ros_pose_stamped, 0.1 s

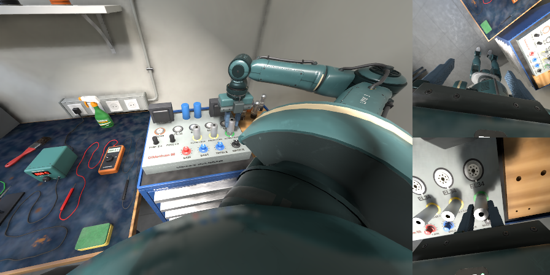R 287 -457 114, 0 0 -100, -63 -77 0, 28. L 360 142 490, 0 0 -100, 0 -100 0, 110. Base. Head -49 44. Camera 83 -62 458, 46 -54 -70, -76 -65 0
right_pose: {position: {x: 0.2875, y: -0.4566, z: 0.1140}, orientation: {x: 0.941, y: -0.337, z: 0.000, w: 0.001}}
right_gripper: {position: 0.0284}
left_pose: {position: {x: 0.3597, y: 0.1423, z: 0.4903}, orientation: {x: 1.000, y: 0.001, z: 0.000, w: 0.000}}
left_gripper: {position: 0.1100}
base: {forward: 0.0000, left: 0.0000, turn_left: 0.000}
head: {pan: -0.863, tilt: 0.775}

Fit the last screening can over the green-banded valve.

right_pose: {position: {x: 0.2874, y: -0.4567, z: 0.1030}, orientation: {x: 0.941, y: -0.337, z: 0.001, w: 0.001}}
right_gripper: {position: 0.0000}
base: {forward: -0.0002, left: 0.0000, turn_left: 0.000}
head: {pan: -0.860, tilt: 0.774}
